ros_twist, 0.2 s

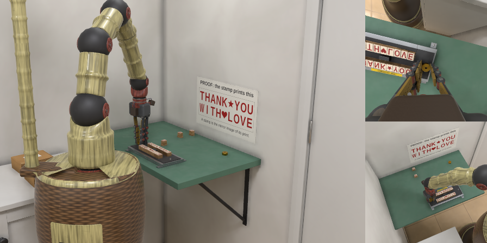R 580 -81 42, 0 0 -100, 54 84 0, 24. Camera -1448 -416 723, 96 7 -28, 7 -100 1

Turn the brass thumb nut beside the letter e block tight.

twist: {linear: {x: 0.000, y: 0.000, z: 0.000}, angular: {x: 0.00, y: 0.00, z: -1.98}}
gripper: {position: 0.016}
